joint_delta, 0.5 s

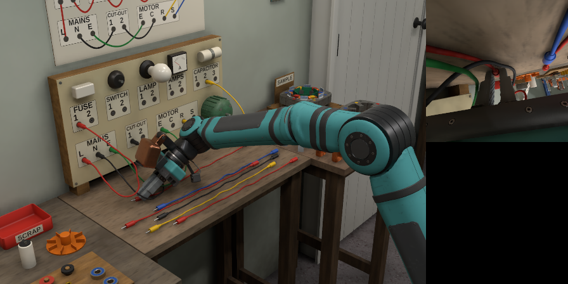R joints 25 27 83 58 67 -99, 940 -212 16, 50 63 -60, -78 62 0, 10. Base. Camera 294 852 723, 34 -84 -41, -93 -37 -3

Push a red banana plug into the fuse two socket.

R506489498497499531490 B500500500
